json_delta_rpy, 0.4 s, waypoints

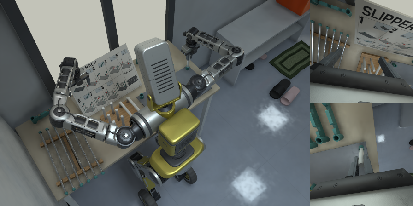R 348 -482 129, 1 0 -100, -3 -100 0, 15. L 500 211 245, 0 0 -100, 0 -100 0, 110. Base. Camera -480 482 1573, 41 -34 -85, -64 -77 0

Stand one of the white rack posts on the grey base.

{"right": {"position": {"x": -0.2, "y": 0.0, "z": -1.3}, "rotation": {"roll": -0.1, "pitch": 0.2, "yaw": 0.2}, "grip": 0.34}, "left": {"position": {"x": -0.3, "y": 0.2, "z": -0.3}, "rotation": {"roll": -0.1, "pitch": -0.3, "yaw": -0.1}}, "base": {"forward": 0.0, "left": 0.1, "turn_left": 0.0}}
